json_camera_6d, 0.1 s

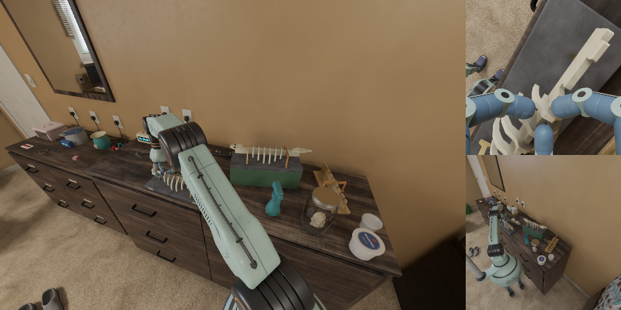R -328 91 835, -2 86 51, 33 -47 82, 20, tips 0 -17 132, 15 8 133, -16 10 131. Base. Head -64 36. Camera 1580, 0 -81 -59
{"arm": {"position": [-0.328, 0.091, 0.835], "rotation": [-0.943, -0.185, 0.278, 0.333, -0.473, 0.816], "gripper": 0.020, "thumb": [0.000, -0.017, 0.132], "index": [0.015, 0.008, 0.133], "middle": [-0.016, 0.010, 0.131]}, "base": [0.000, 0.000, 0.000], "head": [-1.116, 0.628]}

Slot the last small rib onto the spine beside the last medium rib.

{"arm": {"position": [-0.326, 0.084, 0.837], "rotation": [-0.943, -0.186, 0.278, 0.333, -0.472, 0.816], "gripper": 0.022, "thumb": [0.000, -0.017, 0.132], "index": [0.015, 0.009, 0.133], "middle": [-0.019, 0.012, 0.134]}, "base": [0.000, 0.000, 0.000], "head": [-1.116, 0.628]}
